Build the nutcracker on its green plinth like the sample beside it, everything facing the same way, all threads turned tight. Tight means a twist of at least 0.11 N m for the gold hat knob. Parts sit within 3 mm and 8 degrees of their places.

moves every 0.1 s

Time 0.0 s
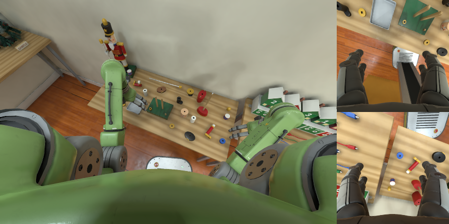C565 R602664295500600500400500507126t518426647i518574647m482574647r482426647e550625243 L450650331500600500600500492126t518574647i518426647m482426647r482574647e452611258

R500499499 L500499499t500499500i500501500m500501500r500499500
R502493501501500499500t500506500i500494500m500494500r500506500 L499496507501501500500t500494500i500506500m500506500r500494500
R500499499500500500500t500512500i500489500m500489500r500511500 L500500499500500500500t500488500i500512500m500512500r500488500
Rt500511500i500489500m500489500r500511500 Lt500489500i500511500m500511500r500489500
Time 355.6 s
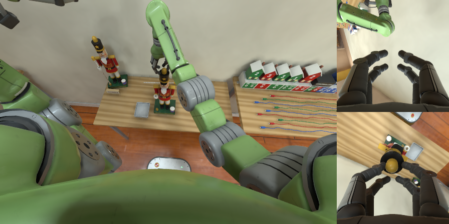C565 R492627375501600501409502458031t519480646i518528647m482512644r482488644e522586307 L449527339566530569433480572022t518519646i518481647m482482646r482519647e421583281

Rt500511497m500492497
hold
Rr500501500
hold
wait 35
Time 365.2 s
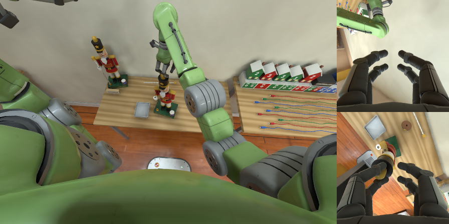C565 R497626368500600499559501581025t519478645i518520645m482520645r482481644e527581299 L449527339566530569433480572022t518519646i518481647m482482646r482519647e421582281

R503500498500478501500t499497501i500505501
R505501499500459500500t499498501i500504501m500504501r500496502
R506501499501448500500t499497501i500503501m500503501r500497501
R506502499500446500500m500503501r500498501
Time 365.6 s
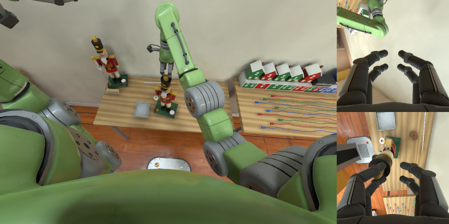C565 R499626368499600499505501600030t518478645i518524646m482524646r482475646e528584300 L449527339566530569433481572022t518519646i518481647m482482646r482519647e422582281

R504503498500446500500t500496502e500506501
R503502498500449500500t500495502e499502500
R503503497500467499500t500494502
R504504498500486499500t500493502
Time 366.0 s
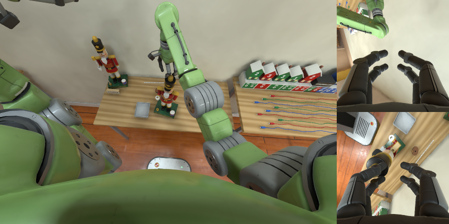C565 R499626368501600498450502586029t519479646i518525646m482525646r482473647e528585301 L449527339566530569433480572022t518519646i518481647m482482646r482519647e422583282

Rt499492502
R504504499t499491502r500502500
Rt499490502
Rt499489502r500503499
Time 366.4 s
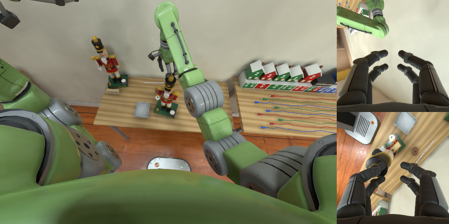C565 R499626368501600498449502586031t519477646i518525646m482525646r482473647e528584301 L449527339566530569433481572022t518519646i518481647m482482646r482519647e422583282

hold
Rt499490503r500503500
hold
hold
hold
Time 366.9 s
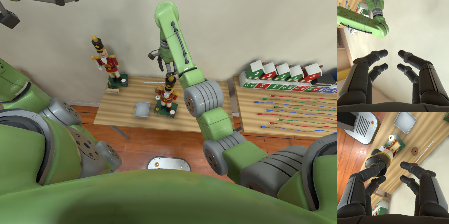C565 R499626369501600498449502586033t518475647i518525646m482525646r482475647e528584301 L449527339566530569433480572022t518519646i518481647m482482646r482519647e422583282

R501505500t499491502
R499505503
R498505504r500501500
R498504504t500493501r500499500
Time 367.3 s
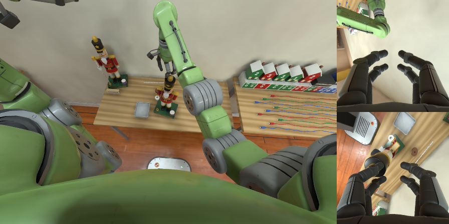C565 R498626370500600498449502586036t518472647i518525646m482525646r482476647e527584302 L449527339566530569433480572022t518519646i518481647m482482646r482519647e422582282

R498504504
R497503504t500496501
R497503504t499498501r500499500
R496502504t499500500
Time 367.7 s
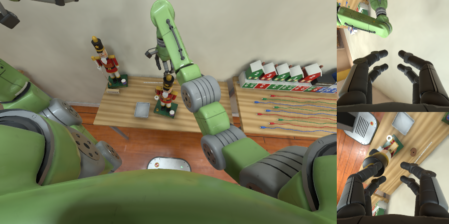C565 R495626372501600498449502586040t519469648i518525646m482525646r482475647e525583305 L449527339566530569433480572022t518519646i518481647m482482646r482519647e421582282

R496502505t499501500
R496502505t500502500
R496501505t500503500
R495500504t500503500
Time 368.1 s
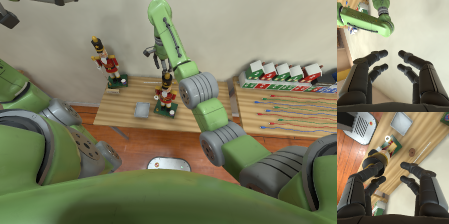C565 R493626374501600498448502586037t518471648i518525646m482525646r482475647e523581307 L449527339566530569433480572022t518519646i518481647m482482646r482519647e422582282

R495500504t500503499
R496498504
R497492502t500502499
R499487500
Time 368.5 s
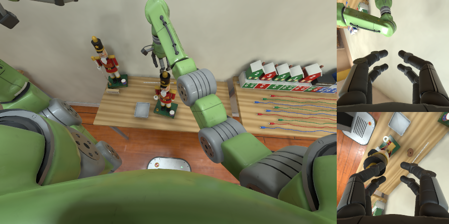C565 R491626376501600498449502586034t518475646i518525646m482525646r482475647e521580308 L449527339566530569433480572022t518519646i518481647m482482646r482519647e421582281

R500484499
R500484500
R500484500t500499500
R500485499
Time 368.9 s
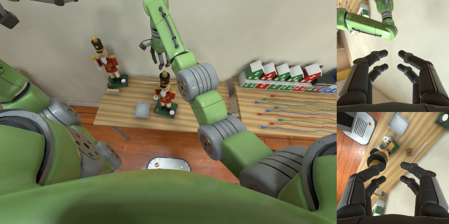C565 R490619377501600499449502586033t518475646i518525646m482525646r482475647e521575309 L449527339566530569433480572022t518519646i518481647m482482646r482519647e421582281

R500491499
hold
hold
R502499498
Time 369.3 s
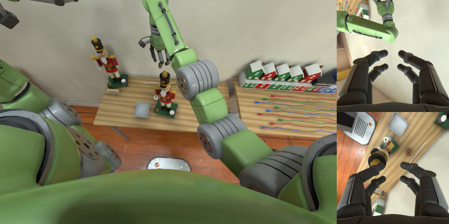C565 R490617377501600499449502586034t518474646i518525646m482525646r482475647e521573309 L449527339566530569433480572022t518519646i518481647m482482646r482519647e421582281

hold
R502499498500497500500t500499500i500502500m500502500r500498500
R503500496500478501500
R505500494500457501500
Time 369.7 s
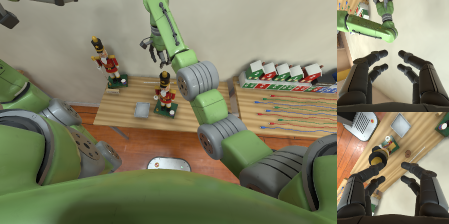C565 R490617376500600499432501573037t518473646i518526646m482527646r482473647e521573309 L449527339566530569433480572022t518519646i518481647m482482646r482519647e421582281

R506500492501447501500
R505500491501445501500e502509496
R504500490500445500500e502504495
R504500488500444500500
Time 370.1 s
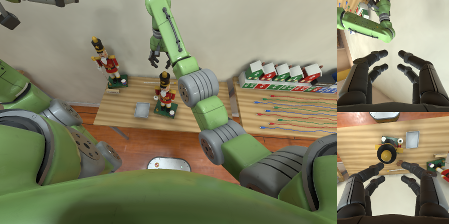C565 R492618373500600500400500503037t518473646i518527646m482527646r482473647e522578307 L449528339566530569433480572022t518519646i518481647m482482646r482519647e421583281

R504500486500445500500
R503502486500448500500
R502506490500467500500
R502511495
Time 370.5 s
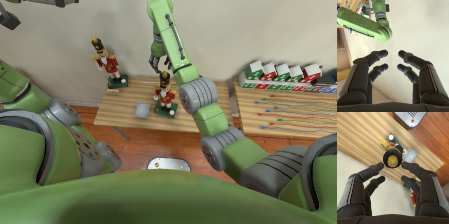C565 R493620369500600500416500446037t518473646i518527646m482527646r482473647e523584303 L449528339566530569433480572022t518519646i518481647m482482646r482519647e421583281

R502514498
R502514499
R501513499500500500500
R501512499
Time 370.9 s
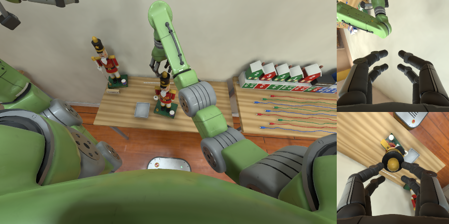C565 R493626369500600500416500446037t518473646i518527646m482527646r482473647e523588303 L449528339566530569433480572022t518519646i518481647m482482646r482519647e421583281

R501508498
hold
hold
hold
R500498499
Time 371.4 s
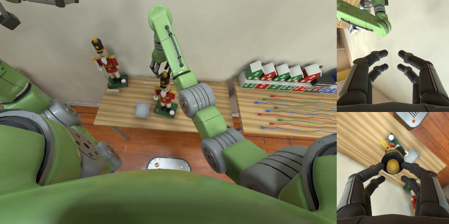C565 R493628369500600500416500446037t518473646i518527646m482527646r482473647e523590303 L449528339566530569433480572022t518519646i518481647m482482646r482519647e421583281

Rt500502500i500498500m500498500r500503500
R500498499t500508500i500492500m500492500r500509500
Rt500511500i500489500m500489500r500512500
Rt500502500i500497500m500497500r500504499
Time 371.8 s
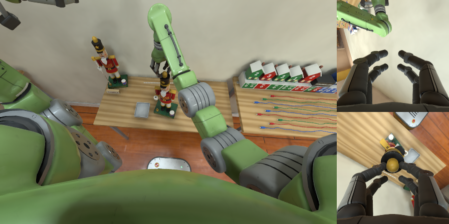C565 R492627369500600500416500446022t518481647i518520647m482520646r482481647e523590303 L449528339566530569433480572022t518519646i518481647m482482646r482519647e422583281

Rt500504498i500493498m500492498r500508497
Rt500508497i500488496m500489496r500511496
Ri500488496m500489496r500511496
Rt500509497i500488496m500492497r500508497
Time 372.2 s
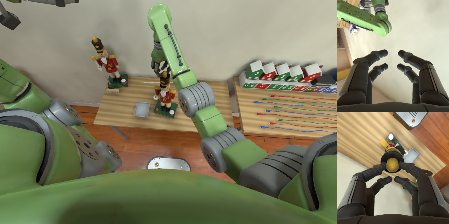C565 R492627369500600500416500446020t518482646i518518646m482510643r482492643e523590303 L449528339566530569433480572022t518519646i518481647m482482646r482519647e422583281

Ri500487496r500505499
hold
Rt500509497
R502499498500502500500t500511496i500484494m500495498r500504498
R503499499500511500500t500517494i500476490m500488495r500512494
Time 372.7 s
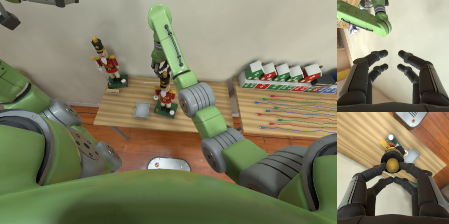C565 R493627369500600500414500448020t518482646i518518646m482507642r482495642e523590303 L449528339566530569433480572022t518519646i518481647m482482646r482519647e422583281

R504499500500521500500t500518493i500475489m500487494r500513493
R505499500500527500500t501518493i500473488m500487494r500513493
R505499500500526500500i500474488
R504499499500517500500i500475489r500512494
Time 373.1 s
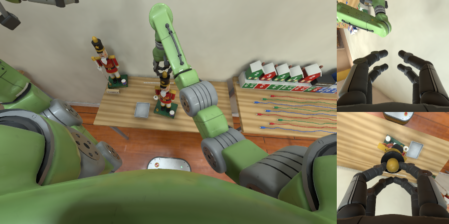C565 R494627370500600500402500481019t518483646i518518646m482506642r482495642e524588303 L449528339566530569433480572022t518519646i518481647m482482646r482519647e421583281

hold
Rt500517493i500476490m500489495r500511495
hold
R501499499501502500500t500516494i500477490m500490496r500510495
R503499499501511500500
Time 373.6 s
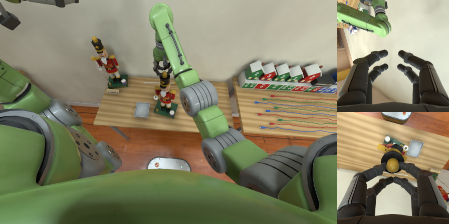C565 R494627370500600500401500484019t518483646i518518646m482506642r482495642e524587303 L449528339566530569433480572022t518519646i518481647m482482646r482519647e421583281

R504499498500521500500t501515494i500477491m500491496r500509495
R505499498500527501500i500478491r500508496
R505499498500526501500t501514494i500479491m500492496
R504499498500517500500t501514495i500480492m500493497r500507497
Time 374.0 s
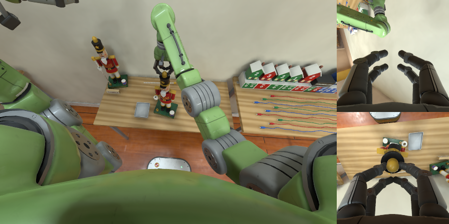C565 R496627370500600500401500517019t518482646i518518646m482506643r482495642e525586301 L449528339566530569433480572022t518519646i518481647m482482646r482519647e421583281

hold
Rt500513495
Ri500481493m500494497r500506497
R501500499500502500500t501512495i500482493m500495497r500505497
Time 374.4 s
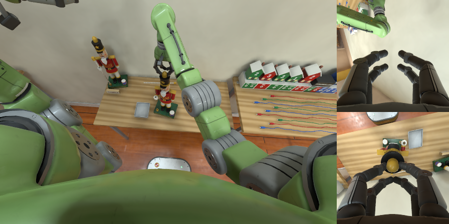C565 R496627370500600500403500522019t518482646i518518646m482506643r482495643e526585301 L449528339566530569433480572022t518519646i518481647m482482646r482519647e422583281

R503500498500512500500m500495498
R504499497500522501500r500505498
R505499497500527501500t501513495i500481492m500494497r500506497
R505499497500526500500
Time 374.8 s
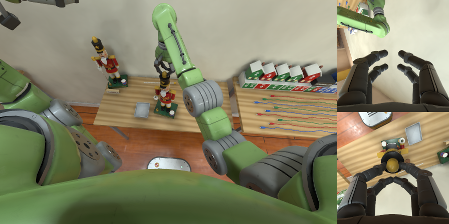C565 R497627370500600500411500546020t518482646i518518646m482507643r482494643e526584301 L449528339566530569433480572022t518519646i518481647m482482646r482519647e421583281

R504499497500517500500
R502499498500507500500t501514495i500480492m500493497r500507497
R501499498
hold
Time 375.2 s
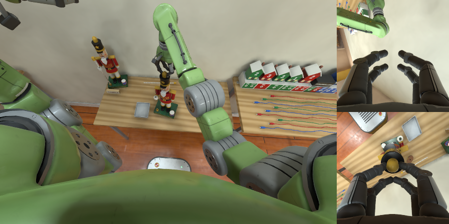C565 R498627369500600500419500559020t518482647i518518646m482506642r482494642e527583300 L449528339566530569433480572022t518519646i518481647m482482646r482519647e421583281

R501500498500502500500
R502500497500512500500m500494497
R504499496500522500500e501499497
R504499496501527500500t501513495i499481493e502501497
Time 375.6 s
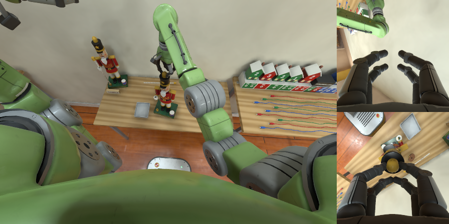C565 R498627369500600499429500570020t518482647i518518646m482506642r482495642e527582299 L449528339566530569433480572022t518519646i518481647m482482646r482519647e421583281

R504499496501526500500e502502498
R503500496500517500500e501501499
Rt500511496i499485494m500497499r500503499e500500501
R500499499t500506498i499495498m500501501r500499501
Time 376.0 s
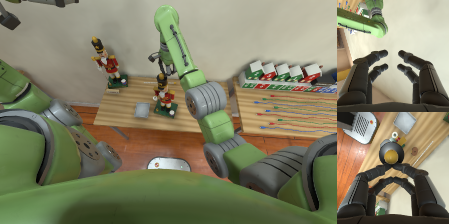C565 R499627368500600500448500586000t519492643i518505642m482507642r482494643e528583298 L449528339566530569433480572022t518519646i518481647m482482646r482519647e421583281

Rt500493503i500510505m500509504r500491504
Rm500508504
Rt500492503i500509503m500509503r500490503
Rt500488501i500512501m500510501r500489501
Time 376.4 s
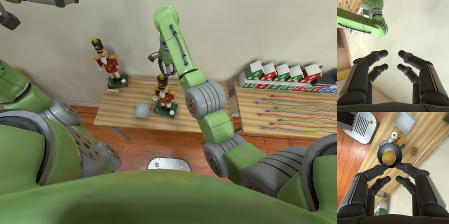C565 R499627368500600500448500586013t518484646i518513646m482515647r482486646e528583298 L449528339566530569433481572022t518519646i518481647m482482646r482519647e421583281

R502499498t500482500i500518500m500513500r500486500
R501498498t500484500i500518500
Rt500494500i500509500
Rt500502500i500501500
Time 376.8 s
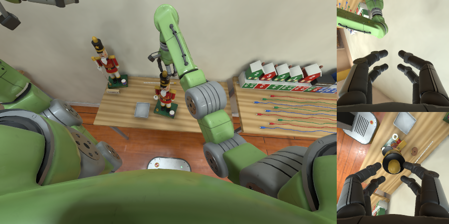C565 R499627368500600500448500586048t518467647i518531646m482527647r482473646e528582298 L449528339566530569433480572022t518519646i518481647m482482646r482519647e421583281

Rt500505500i500497500
hold
Ri500498500
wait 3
R502500499
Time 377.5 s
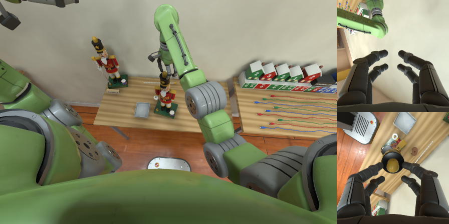C565 R499627368500600500448500586040t518472647i518528646m482528647r482472646e528582298 L449528339566530569433480572022t518519646i518481647m482482646r482519647e421583281

R502501499t500503500i500498500m500497500r500502500
R502501499t500509500i500492500m500492500r500508500
Rt500512500i500489500m500488500r500512500
Rt500505500i500489500m500493500r500511500
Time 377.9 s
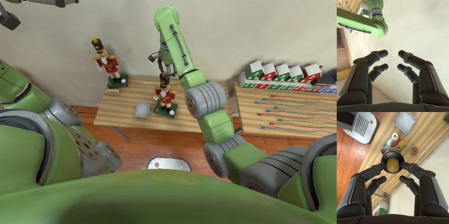C565 R499627368500600500448500586026t518480647i518522646m482521647r482478647e528583298 L449528339566530569433480572022t518519646i518481647m482482646r482519647e421583281

Rt500502500i500495500m500495500r500505500
Rt500503499i500498499m500498499r500501499
Rt500508497i500494497m500493497r500505497
Rt500511496i500488496m500489496r500510496
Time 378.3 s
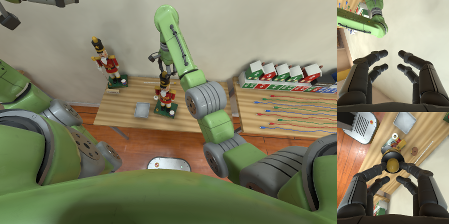C565 R499627368500600500448500586022t518481647i518520646m482514645r482486645e528583298 L449528339566530569433480572022t518519646i518481647m482482646r482519647e421583281

Rt500511496i500486495m500489496r500510496
hold
Rm500497499r500503499
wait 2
R502499498500509500500t500514495i500480493m500493497r500507497
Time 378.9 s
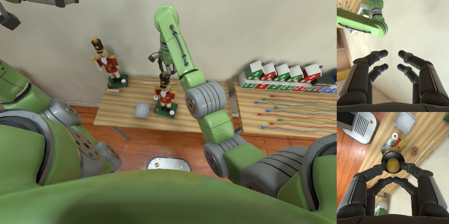C565 R499627368500600500448500586021t518482646i518520646m482507643r482493642e528583298 L449528339566530569433480572022t518519646i518481647m482482646r482519647e421583281

R502499497500517500500t500516494i500478491m500491496r500509496e501500498
R502499495500521500500t500517494i500478491m500490496r500510496e501503498
R502499495500519500500t500516494r500509496e501502498
R502499497500512500500t500515494m500492496e501499499
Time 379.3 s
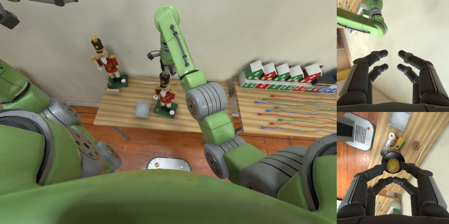C565 R499627367500600500472500596019t518484646i518519646m482505643r482494642e528583297 L449527339566530569433480572022t518519646i518481647m482482646r482519647e421583281

Rt501513495i500480493m500493497r500507497
Rt501512495i500482493m500495497r500505498
Rt501511496i500484494m500496498r500504499
Rt500508497i500488496m500497499r500503499
R501498499t500503499i500496499m500499500r500501500
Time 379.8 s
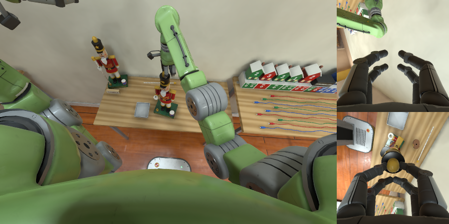C565 R499627367500600500476500597020t518483647i518519646m482506643r482493643e528583297 L449528339566530569433480572022t518519646i518481647m482482646r482519647e421583281

Rt500499500i500501500m500500499r500500499
Ri500501500m500501500r500499500
Rt500499500i500502500m500501500r500498500
R501499498t500498500i500502500m500502500r500498500
R501499498t500495500i500505500m500508501r500492501
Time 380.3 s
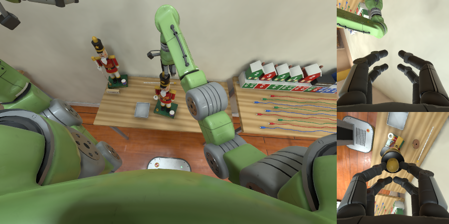C565 R499627367500600500476500597026t518480647i518522647m482508643r482491643e528582297 L449528339566530569433480572022t518519646i518481647m482482646r482519647e421583281

Rt500492499i500506500m500514502r500487502
R502497498t500499500i500501500m500510503r500491503
R504487498t500496500i500504500m500512503r500489503
R511478497501499500500t500492500i500508500m500514502r500486502e504492499
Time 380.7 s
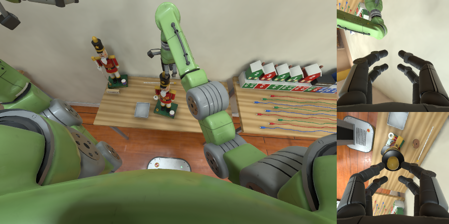C565 R500624367500600500476500597036t518474647i518527647m482522646r482478646e529581297 L449528339566530569433480572022t518519646i518481647m482482646r482519647e421583281

R529481493503495499500t500489500i500511500m500515501r500485501e513500491
R549493489504491498500i500507500e522513484 Le500500500
R561503487504489497500e527522479 Le501500500
R565510486504488496500e527528478 Le501501500
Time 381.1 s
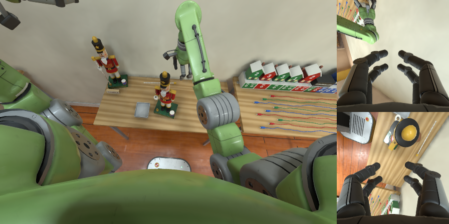C565 R520622363503600506464495593054t518465647i518535647m482535647r482465647e537585291 L449528339566530569434480572022t518519646i518481647m482482646r482519647e422583281

R566515486504488495500
R566515486504487495500
R566512485504487495500
R566509484504487494500
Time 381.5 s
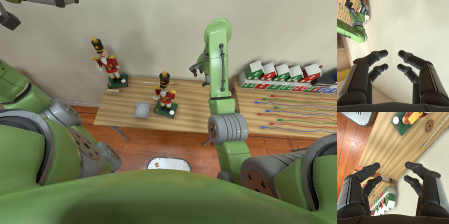C565 R547627358507599514447492584054t518465647i518535647m482535647r482465647e547597281 L449528339566530569434480572022t518519646i518481647m482482646r482519647e421583281

R566505484504487494500e520527484 Le500499501
R566502483504488494500
R566500481504488494500
R565498479503489494500e517512484
